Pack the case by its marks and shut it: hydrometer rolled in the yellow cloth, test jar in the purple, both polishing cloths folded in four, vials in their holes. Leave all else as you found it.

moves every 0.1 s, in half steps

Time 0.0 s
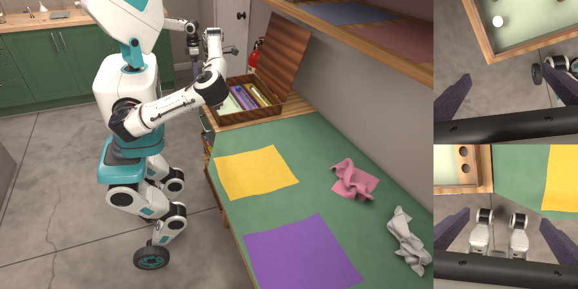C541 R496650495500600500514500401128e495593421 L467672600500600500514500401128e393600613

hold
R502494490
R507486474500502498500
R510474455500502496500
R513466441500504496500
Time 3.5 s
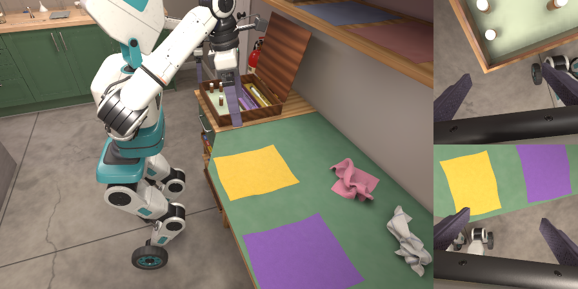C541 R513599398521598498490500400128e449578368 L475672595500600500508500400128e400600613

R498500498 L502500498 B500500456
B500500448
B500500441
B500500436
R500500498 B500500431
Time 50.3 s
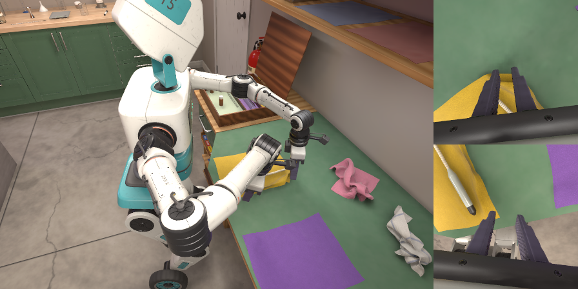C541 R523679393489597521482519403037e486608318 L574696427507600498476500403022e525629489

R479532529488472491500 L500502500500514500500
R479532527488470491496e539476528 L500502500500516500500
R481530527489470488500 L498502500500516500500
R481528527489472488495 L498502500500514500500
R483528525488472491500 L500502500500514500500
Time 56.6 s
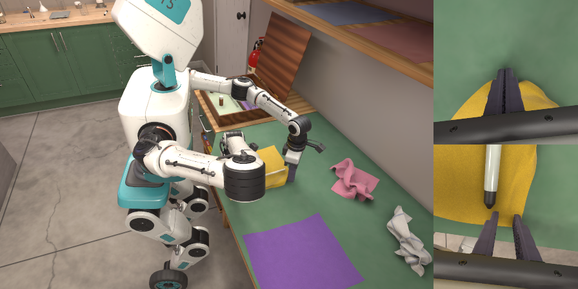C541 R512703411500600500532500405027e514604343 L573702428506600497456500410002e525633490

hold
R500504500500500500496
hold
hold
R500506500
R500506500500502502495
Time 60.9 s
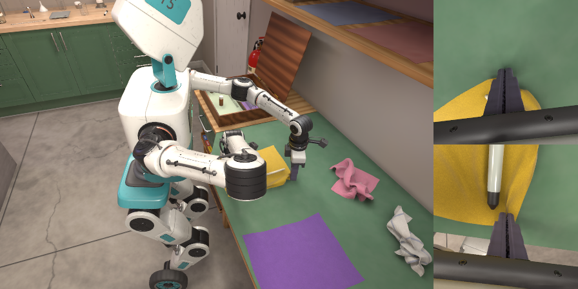C541 R512702412500600500532500405002e514604344 L576702430508600499488500401002e524633489

R500498500 L510498508500466498500
L510498506500466498500
R500498500 L510496506500466498500
L510498508500466498500
R500498500 L510498508500466498500
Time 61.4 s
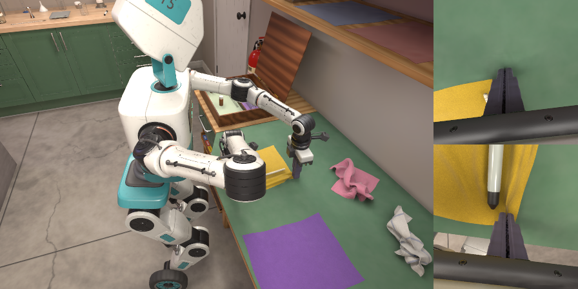C541 R512702412500600501531501405002e514604343 L579701432509600502520500402001e524633488

R500496502 L508496508498468498500
R498492504496500500500 L504490510494482498500e509490520
R496488506492500498500 L501484512492496496500
R496486508488500497500 L499480514490500496500
R496486510488500497500 L497480516488500497500
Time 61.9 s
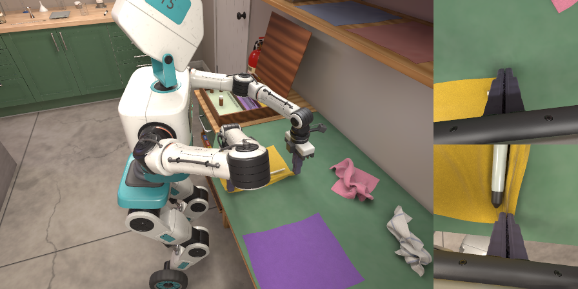C541 R511699414502600494532494405002e516601348 L580698435512599497531493405001e526631495

R497488514486500497500 L495486520486502497500
R493490516482500495500 L493492522482502495500
R493490518480500493500 L491494526480502495500
R493490520482500493500 L491494526480502493500
R493494520482500495500 L493498524482502493500
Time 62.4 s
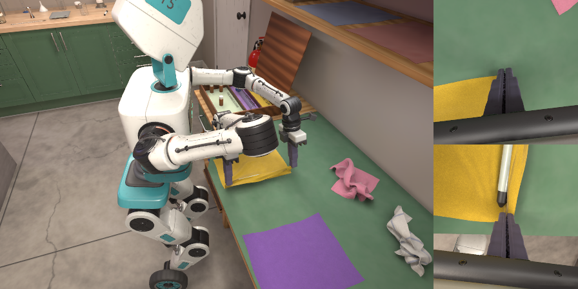C541 R510696418508597478531476408002e522595368 L577695441518596479529475408001e526634517

R493498518480500495500 L493500524482504495500
R493500518480500495500 L491502524480502495500
R493502520482500495500 L491504524480502495500
R495504518484500495500 L493506520482502495500
R495506514484500495500 L495510518484502495500
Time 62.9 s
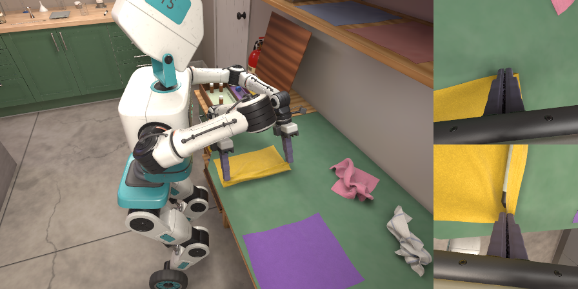C541 R508696424513591461529459414002e525595390 L575696447522590462525457413001e520640535

R495508514484500495500e495504566 L497512516486502495500
R495508514486500495500 L497510514486502495500
R497508512488500497500 L497510512486502497500e480510535
R496510510490500496500 L496512510488500497500e481510529
R496512506490500496500 L496512508490500496500
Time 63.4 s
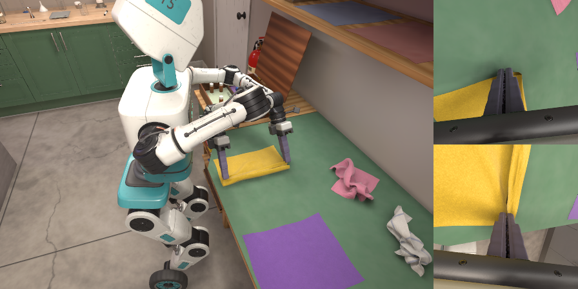C541 R507699427516585450527448419002e523597406 L574699451525584452522447418001e514645545

R496510506490500496500 L498510508490500496500
R498506504 L500506504
hold
hold
hold
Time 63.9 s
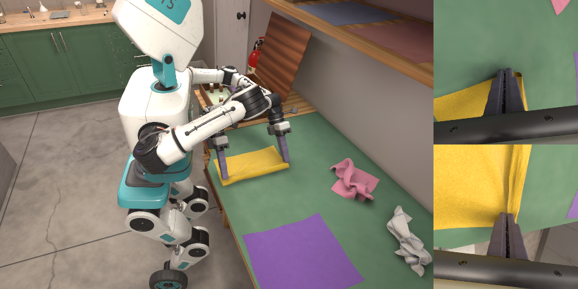C541 R506700427518583447526444422002e522599410 L574700452526581448521443421001e512647548

R500500500500500500514 L502500502500500500514
L502500500
R500498500
L500498500
hold
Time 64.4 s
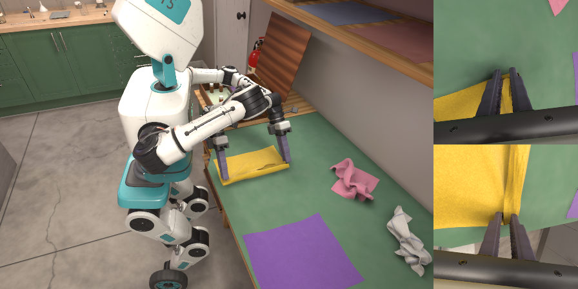C541 R506700427518583447526444422016e522599410 L574700451526581448521442421015e512647547

R502498500 L498504502
R500496500498500502500 L500502502
R494488502500500508500 L502496508
R492480504503500514500 L507490514
R496472498505502518500 L509478520500502498500
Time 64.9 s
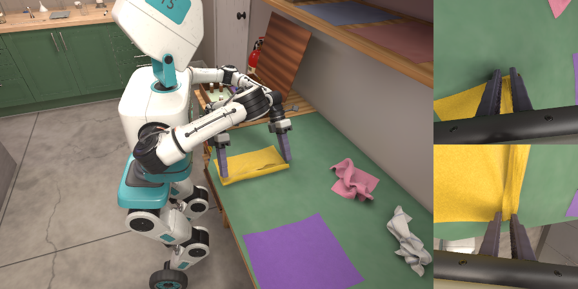C541 R505696428512584448530447421016e523598407 L575698454526581448521443421015e512646548

R502468490509504520508 L507470526500502498505
R511472485519508515500 L501470526502500502500
R517478483526512509514 L493472522502500502509
R521480479528514507500 L489472521500500502500
R525478477528514507506 L485472521500500504514
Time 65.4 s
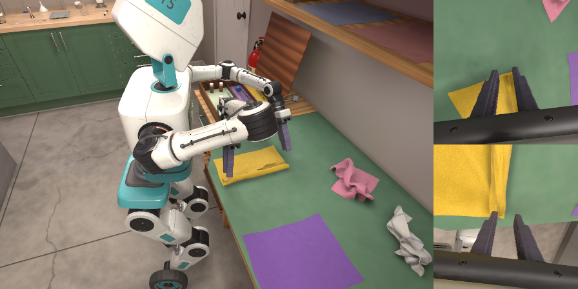C541 R509689423497594466527468409036e525595382 L574690460525582448521443420030e510643553

R529480479528514509500 L483470521
R531482481528514509507 L481470521502500502504
R529488487524516509500e476514415 L481470523502500502500
R526492493519520511506 L479472523502500504505
R520496497515522513500 L477474523
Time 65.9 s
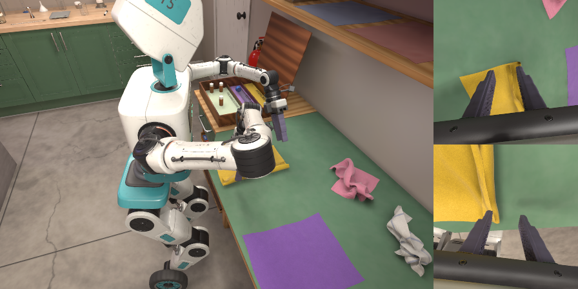C541 R517685420484598490513492401048e519599355 L568682466524583450522445419038e507639558

R514498499513524515507 L473476519
R512498499511526516500 L469480519502500504500
R512498501511528516506 L469482519502500504504
R514498503511528516500 L467484518502502504500
R516500503511526516507 L463488518
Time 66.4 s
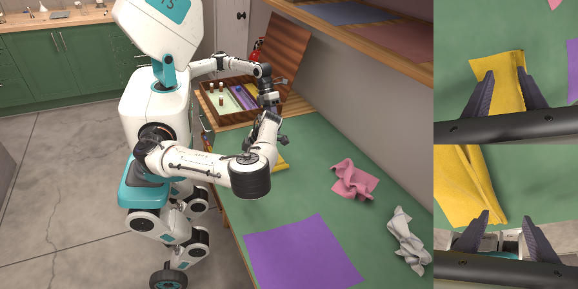C541 R521685420469595507488504401069e517605346 L560676471522585451523447419042e502636563

R516500503513526515500 L461490516502500502500
R516500503513526515507 L459492516504500504504e481486519
R518500503511526516500 L459490516e481484517
R518502505511526516506 L461492516502500504500
R518502507513526515500 L461492518
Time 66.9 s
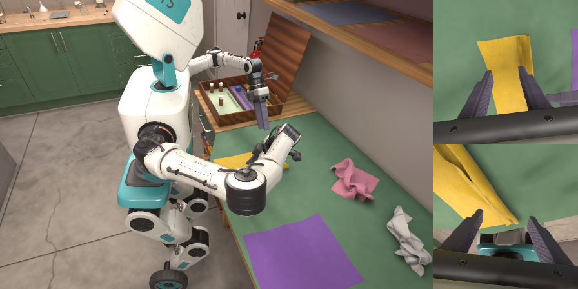C541 R526685421459587527463511408081e515612341 L549674476520586453525449417046e496633568

R518500507513526515507 L459490516502500502505
R518500505511526516500 L459490516504500504500
R518500505511526516506e489514484 L461490516
R520500505513526515500e489516484 L461492516502500504500
R520498505513526515507e489518484 L459492516502500504504
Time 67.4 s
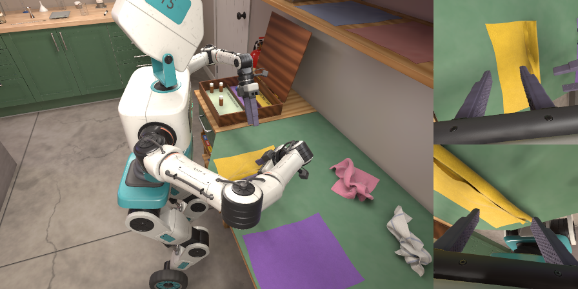C541 R530685423456578545442513420094e512617336 L538672480518587455526452416051e489631573

R520498505511526516500 L459490516
R520500505511526516507 L459492516502500502500
R520500505513526515500 L461492516504500504500
R522500505513528515506 L459490516502502504504
R524498505511528518500 L459490516502502504500
